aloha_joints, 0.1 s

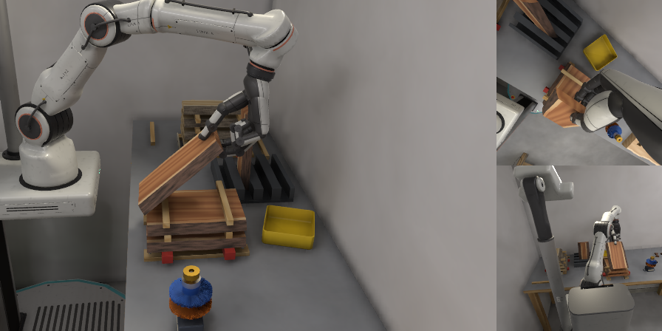R joints 29 30 61 -53 129 -75, 484 -277 276, -80 2 -60, 60 -1 -80, 16, tips 22 47 177, 34 84 177, 9 84 177, -15 61 79, -31 60 72. Torso joints 478. Base. Camera 315 -1337 741, 22 87 -44, 98 -20 8
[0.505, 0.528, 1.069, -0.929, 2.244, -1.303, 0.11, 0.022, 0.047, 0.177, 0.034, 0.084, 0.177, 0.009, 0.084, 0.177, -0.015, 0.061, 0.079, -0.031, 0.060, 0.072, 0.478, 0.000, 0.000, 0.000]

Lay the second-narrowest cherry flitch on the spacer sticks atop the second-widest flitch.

[0.498, 0.556, 1.079, -0.907, 2.201, -1.256, 0.00, 0.026, 0.086, 0.160, 0.031, 0.068, 0.171, 0.008, 0.067, 0.170, -0.015, 0.062, 0.079, -0.031, 0.060, 0.072, 0.478, 0.000, 0.000, 0.000]
